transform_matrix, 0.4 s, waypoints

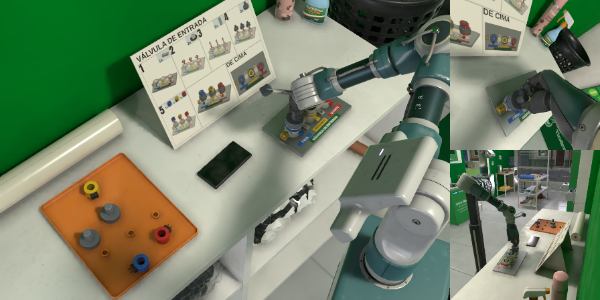R 345 -548 1004, -1 2 -100, 30 -96 -2, 0, tips 5 35 125, 25 56 125, 7 44 72, -10 42 64, -22 41 57. Base. Camera 147 392 2127, 23 -54 -81, -91 -41 1
matrix: 0.955 0.295 -0.014 0.345 0.295 -0.955 0.018 -0.548 -0.008 -0.021 -1.000 1.004; gripper: 0.000; thumb: 0.005 0.035 0.125; index: 0.025 0.056 0.125; middle: 0.007 0.044 0.072; ring: -0.010 0.042 0.064; little: -0.022 0.041 0.057
base: 0.000 0.000 0.000

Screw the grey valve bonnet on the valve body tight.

matrix: 0.956 0.294 -0.015 0.345 0.295 -0.955 0.018 -0.548 -0.009 -0.022 -1.000 1.004; thumb: 0.019 0.045 0.121; index: 0.018 0.049 0.121; ring: -0.010 0.041 0.064; little: -0.021 0.041 0.057
